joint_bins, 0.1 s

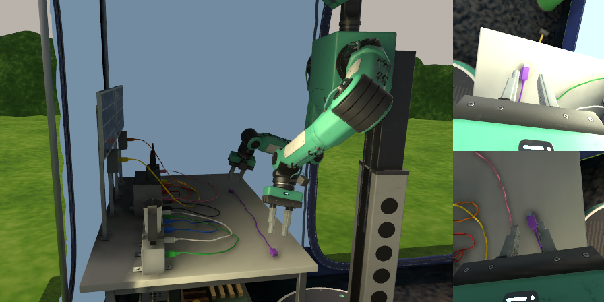R joints 0 8 -31 112 -19 -102 108, 452 -170 71, 30 -33 -90, -95 -18 -25, 32. L joints 58 66 -112 125 -150 82 3, 345 394 73, 15 40 -90, 95 18 24, 32. Torso joints 801. Base. Camera 519 1385 509, -2 -98 -20, -100 2 2

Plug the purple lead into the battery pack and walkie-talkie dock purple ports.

130 130 127 123 133 128 120 74 128 124 129 120 139 124 121 74 128 128 128 128
